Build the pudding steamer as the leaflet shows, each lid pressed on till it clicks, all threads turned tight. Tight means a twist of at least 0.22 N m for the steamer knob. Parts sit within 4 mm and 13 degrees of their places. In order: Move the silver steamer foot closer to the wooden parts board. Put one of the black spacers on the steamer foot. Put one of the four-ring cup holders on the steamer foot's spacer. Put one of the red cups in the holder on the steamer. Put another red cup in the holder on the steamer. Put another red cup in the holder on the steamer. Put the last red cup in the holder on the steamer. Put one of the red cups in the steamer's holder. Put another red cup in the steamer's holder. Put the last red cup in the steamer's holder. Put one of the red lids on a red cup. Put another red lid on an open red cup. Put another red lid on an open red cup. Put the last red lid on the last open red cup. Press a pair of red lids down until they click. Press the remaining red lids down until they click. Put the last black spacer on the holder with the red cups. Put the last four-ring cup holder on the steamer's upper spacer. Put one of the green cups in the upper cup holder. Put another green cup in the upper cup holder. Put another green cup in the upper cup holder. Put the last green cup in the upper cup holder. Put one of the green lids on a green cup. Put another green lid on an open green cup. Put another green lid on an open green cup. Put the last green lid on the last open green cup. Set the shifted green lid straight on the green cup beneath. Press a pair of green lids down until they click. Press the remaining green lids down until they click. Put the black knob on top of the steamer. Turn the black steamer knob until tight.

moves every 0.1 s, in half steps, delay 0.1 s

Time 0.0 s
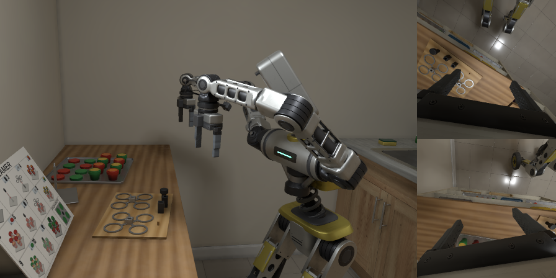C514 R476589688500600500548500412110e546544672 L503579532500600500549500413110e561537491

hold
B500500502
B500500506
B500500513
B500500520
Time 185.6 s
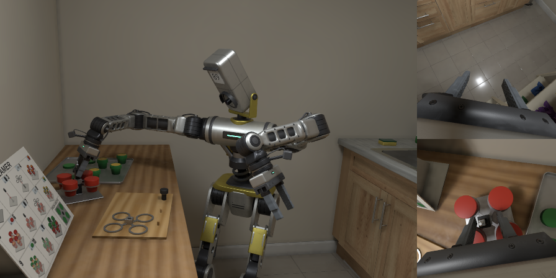C514 R372626595461588474444500583045e418585677 L560607482549581468445500417072e592557542

R501486499
R500460497
R500434497
R501416499
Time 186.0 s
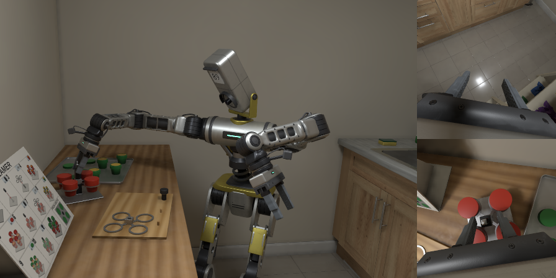C514 R372621594461588473444500583045e417585676 L560607482549581468445500417072e592557542

R505404494501502499500
R516398483501504499500
R539420465501510499500
R565464443501518499500e494462448
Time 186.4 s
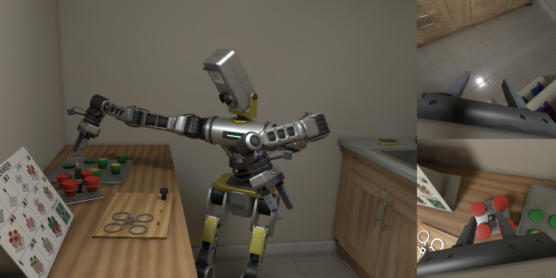C514 R376599591461589475447500585045e416579668 L561607482549581468445500417072e592557542

R580506427501524499500
R583530424501526499500
R583544427501524499500
R583546427501524499500
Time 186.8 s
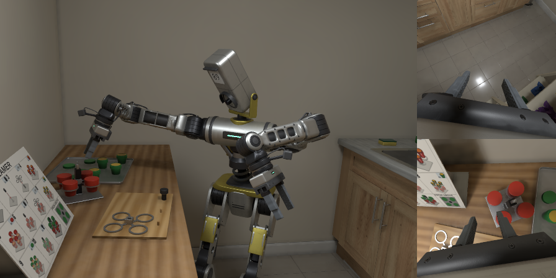C514 R391602577458589482461500592045e415573658 L561607482549581468445500417072e592557542

R583546427500524497500
R584546425500524497500
R583546427500524497500
R584544425501526499500e532494396
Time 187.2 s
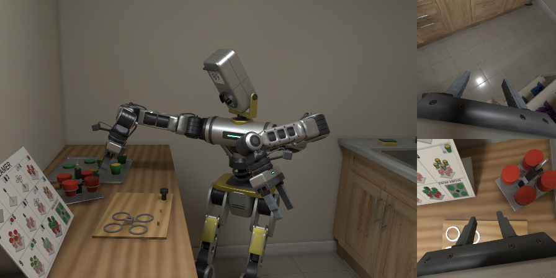C514 R409612561457590490478500598045e417570639 L561607482549581468445500417072e592557542

R584544425500526500500e542496394
R584544425499524499500e549502398
R581546428500522497500
R580544430500522497500
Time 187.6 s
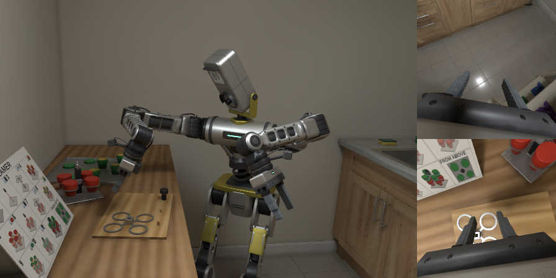C514 R426622545457590498496500600045e425570617 L561607482549581468445500417072e592557542

R563546444500518497500
R536548468500510500500
R512538487
R503520497
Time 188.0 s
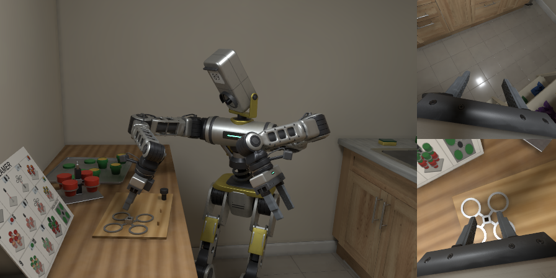C514 R437632535458590504507499600045e436575601 L561607482549581468445500417072e592557542

R500506500499500499500
hold
R500500500
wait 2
R500522497
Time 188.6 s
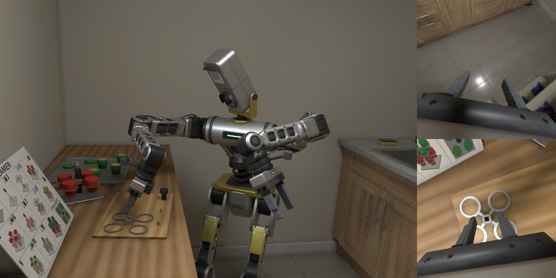C514 R438633535458591503507500600045e436576601 L561607482549581468445500417072e592557542

R503546494
R501556496
R500548497
R500528500
